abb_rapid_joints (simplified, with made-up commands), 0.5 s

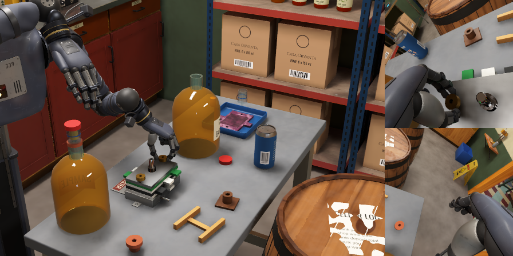R joints 116 13 -80 96 -100 98 -99, 494 34 459, 0 0 -100, 100 0 0, 96, tips 15 -12 123, 21 106 124, 4 106 125, -13 107 122, -28 104 102. L joints -14 30 6 136 2 -99 54, 374 371 93, 0 0 -100, -71 -70 0, 26, tips 15 -26 125, 24 -67 126, 6 -68 125, -10 -40 66, -22 -39 59. Torso joints 817. Camera 1517 -562 987, -65 60 -47, 68 73 0
T_ROB_R: MoveAbsJ [115.8,13.3,-80.0,96.2,-100.1,98.4,-98.8], v10, fine, tool0;
T_ROB_R: g_MoveTo 96.0;
T_ROB_R: Set_thumb [14.9,-12.0,123.1];
T_ROB_R: Set_index [21.1,105.6,124.2];
T_ROB_R: Set_middle [3.9,106.3,125.3];
T_ROB_R: Set_ring [-12.6,106.7,121.6];
T_ROB_R: Set_little [-28.2,104.3,102.2];
T_ROB_L: MoveAbsJ [-13.8,30.1,5.9,136.2,1.9,-99.0,53.6], v10, fine, tool0;
T_ROB_L: g_MoveTo 26.0;
T_ROB_L: Set_thumb [15.1,-26.2,124.6];
T_ROB_L: Set_index [23.9,-66.9,125.8];
T_ROB_L: Set_middle [5.9,-67.5,125.4];
T_ROB_L: Set_ring [-9.7,-40.5,65.6];
T_ROB_L: Set_little [-21.6,-39.0,59.4];
Set_torso [817.5];

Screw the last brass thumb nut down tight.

T_ROB_L: MoveAbsJ [-14.1,30.4,6.2,136.3,2.6,-98.3,53.0], v10, fine, tool0;
T_ROB_L: g_MoveTo 5.0;
T_ROB_L: Set_thumb [19.0,-63.1,108.9];
T_ROB_L: Set_index [21.2,-46.1,118.7];
T_ROB_L: Set_middle [5.5,-49.4,118.1];
T_ROB_L: Set_ring [-9.7,-40.5,62.6];
T_ROB_L: Set_little [-20.6,-39.0,56.4];
